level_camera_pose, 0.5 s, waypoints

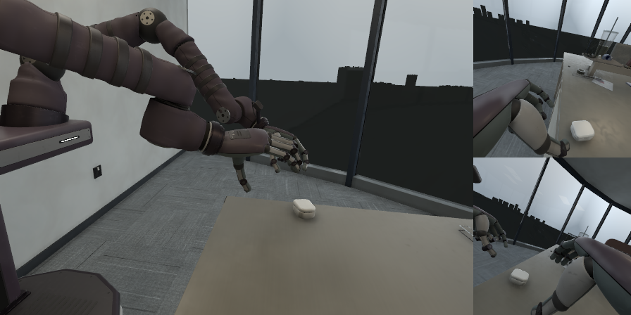R 77 204 557, 50 81 30, 85 -53 3, 95, tips 15 -13 140, 21 97 141, 4 97 141, -12 98 136, -27 100 121. L 166 247 741, 20 71 -68, -96 0 -29, 44, tips 15 0 140, 15 -84 141, 6 -35 80, -9 -33 70, -22 -32 63. Camera 343, 1 29 96, 100 -3 0
R519551389550581530585447503095t500500500i500500500m500500500r500500500l500500500 L541562435520571432404500471044t500500500i500500500m500500500r500500500l500500500

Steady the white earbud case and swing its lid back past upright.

R521552391550582528584447506094 L543563434519572433404500472044
